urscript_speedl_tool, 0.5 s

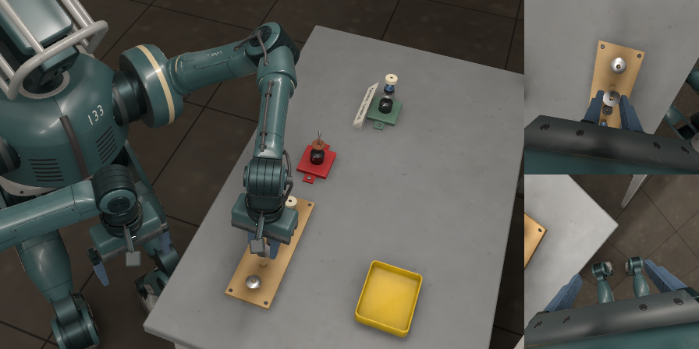R -226 955 613, 0 100 0, -84 0 -54, 110. L 8 981 661, 0 100 1, -93 -1 37, 29. Base. Camera 1046, 0 76 65, 100 0 0

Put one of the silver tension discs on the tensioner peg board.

speedl(in_tool([0.000, 0.000, 0.000, 0.00, 0.00, 0.00]), a=5) # right
rq_move(0) # right
speedl(in_tool([-0.043, -0.008, 0.000, 0.02, 0.00, -0.08]), a=5) # left
rq_move(255) # left
set_base([-0.001, 0.000, -0.068])
